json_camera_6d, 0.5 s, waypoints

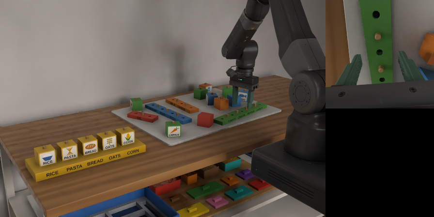R 329 -21 1536, 0 94 33, -69 -24 68, 60. Base. Camera 541, 1 -94 -33
{"arm": {"position": [0.329, -0.021, 1.536], "rotation": [-0.722, 0.223, -0.655, -0.692, -0.239, 0.681], "gripper": 0.060}, "base": [0.000, 0.000, 0.000]}

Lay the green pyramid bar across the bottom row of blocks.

{"arm": {"position": [0.329, 0.012, 1.547], "rotation": [-0.723, 0.223, -0.654, -0.691, -0.241, 0.681], "gripper": 0.060}, "base": [0.000, 0.000, 0.000]}
